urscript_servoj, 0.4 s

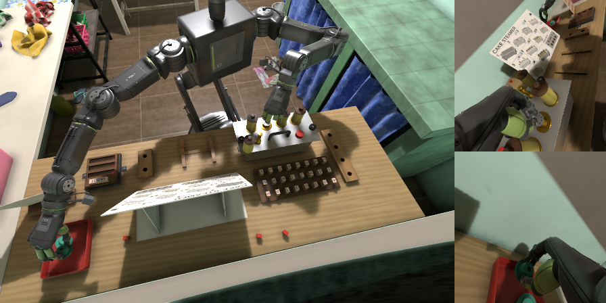R joints 83 78 -97 35 104 -19 -6, 467 -848 894, 31 -29 -91, 68 -59 42, 23, tips 15 25 124, 24 63 125, 6 63 126, -10 43 56, -22 42 51. L joints 92 33 -77 114 -97 68 -155, 419 -6 966, -1 0 -100, -52 85 0, 3, tips 15 -37 124, 24 -54 125, 6 -57 125, -10 -42 57, -22 -41 52. Torso joints 326. Base. Camera 774 -417 1645, -40 25 -88, 52 86 1
servoj([1.4561, 1.3541, -1.6975, 0.6099, 1.8234, -0.3286, -0.0963]) # right
rq_move(193) # right
set_thumb([0.015, 0.025, 0.124]) # right
set_index([0.024, 0.063, 0.125]) # right
set_middle([0.006, 0.063, 0.126]) # right
set_ring([-0.010, 0.043, 0.056]) # right
set_little([-0.022, 0.042, 0.051]) # right
servoj([1.6067, 0.5726, -1.3484, 1.9819, -1.6965, 1.1830, -2.7100]) # left
rq_move(246) # left
set_thumb([0.015, -0.037, 0.124]) # left
set_index([0.024, -0.054, 0.125]) # left
set_middle([0.006, -0.057, 0.125]) # left
set_ring([-0.010, -0.042, 0.057]) # left
set_little([-0.022, -0.041, 0.052]) # left
set_torso([0.326])
set_base([0.000, 0.000, 0.0000])

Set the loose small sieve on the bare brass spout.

servoj([1.4574, 1.3547, -1.6978, 0.6109, 1.8214, -0.3291, -0.0949]) # right
rq_move(232) # right
set_thumb([0.019, 0.047, 0.118]) # right
set_index([0.022, 0.051, 0.122]) # right
set_middle([0.006, 0.053, 0.122]) # right
set_little([-0.021, 0.041, 0.052]) # right
servoj([1.6048, 0.5714, -1.3498, 1.9813, -1.6992, 1.1815, -2.7094]) # left
rq_move(200) # left
set_thumb([0.015, -0.027, 0.124]) # left
set_index([0.025, -0.066, 0.125]) # left
set_middle([0.006, -0.066, 0.125]) # left
set_ring([-0.010, -0.041, 0.059]) # left
set_little([-0.022, -0.041, 0.054]) # left
set_base([0.000, 0.000, -0.0001])
